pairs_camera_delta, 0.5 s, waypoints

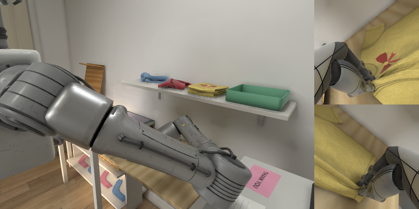R 101 288 868, -2 96 29, 67 -20 72, 0, tips 17 41 135, 26 54 136, 3 53 135, -11 50 131. L -115 227 1053, -2 96 29, -66 20 -72, 0, tips 17 -40 136, 25 -55 136, 8 -57 136, -12 -52 131. Base. Camera 1299, 2 -96 -29

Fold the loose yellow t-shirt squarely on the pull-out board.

R: position x=-2 y=-34 z=-16 rotation rx=-0.1 ry=-0.1 rz=+0.0 thumb thumb_x=+6 thumb_y=+43 thumb_z=-24 index index_x=-8 index_y=-24 index_z=-12 middle middle_x=+2 middle_y=-12 middle_z=-7 ring ring_x=+0 ring_y=+2 ring_z=+0 | L: position x=-2 y=-36 z=-13 rotation rx=-0.1 ry=+0.0 rz=+0.1 grip=-1 thumb thumb_x=+7 thumb_y=-45 thumb_z=-25 index index_x=-6 index_y=+25 index_z=-12 middle middle_x=-2 middle_y=+14 middle_z=-8 ring ring_x=+0 ring_y=-1 ring_z=+0 | base forward=+0 left=+0 turn_left=+0.0
